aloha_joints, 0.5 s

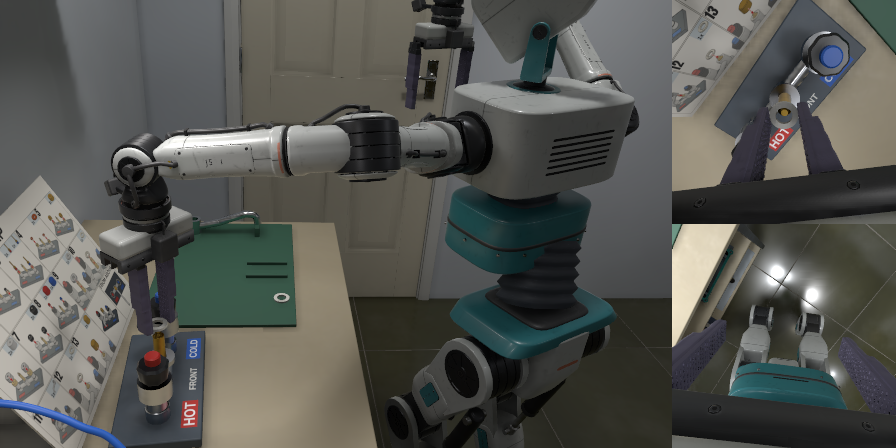R joints 132 6 -86 90 -47 97 -92, 302 40 362, 0 0 -100, 0 -100 0, 128. L joints 62 127 -82 75 110 -81 -29, 61 749 141, 0 0 -100, 42 -91 0, 31. Torso joints 332. Base. Camera -692 910 685, 76 -48 -45, -51 -86 6
[1.081, 2.225, -1.429, 1.304, 1.920, -1.409, -0.500, 0.24, 2.313, 0.110, -1.496, 1.568, -0.827, 1.701, -1.603, 1.00, 0.332, 0.000, 0.000, 0.000]

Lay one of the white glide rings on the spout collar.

[1.135, 2.195, -1.564, 1.320, 1.909, -1.302, -0.491, 0.17, 2.313, 0.110, -1.496, 1.569, -0.827, 1.700, -1.603, 1.00, 0.332, 0.000, 0.000, 0.000]
